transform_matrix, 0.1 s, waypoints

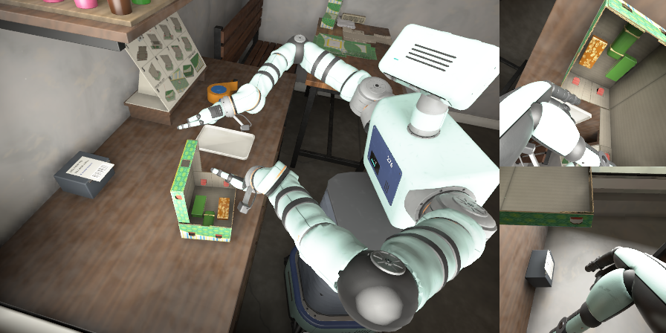R 665 -191 190, 73 -25 -63, 58 73 37, 61, tips 13 -11 103, 12 89 104, 5 36 62. L 562 10 179, 87 -47 -13, 36 42 84, 61, tips 13 11 103, 13 -90 104, 5 -36 62. Base. Camera 544 503 725, -8 -70 -71, -100 3 8
right matrix: -0.368 0.575 0.731 0.665 0.637 0.728 -0.253 -0.191 -0.677 0.373 -0.634 0.190; gripper: 0.061; thumb: 0.013 -0.011 0.103; index: 0.012 0.089 0.104; middle: 0.005 0.036 0.062
left matrix: 0.340 0.356 0.870 0.562 0.775 0.418 -0.474 0.010 -0.533 0.836 -0.134 0.179; gripper: 0.061; thumb: 0.013 0.011 0.103; index: 0.013 -0.090 0.104; middle: 0.005 -0.036 0.062
base: 0.000 0.000 0.000

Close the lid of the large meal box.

right matrix: -0.356 0.735 0.577 0.715 0.804 0.556 -0.212 -0.189 -0.477 0.389 -0.788 0.187; gripper: 0.060; thumb: 0.012 -0.009 0.103; middle: 0.005 0.037 0.062
left matrix: 0.146 0.434 0.889 0.521 0.672 0.616 -0.411 -0.007 -0.726 0.658 -0.201 0.164; gripper: 0.060; thumb: 0.013 0.010 0.103; middle: 0.005 -0.037 0.061
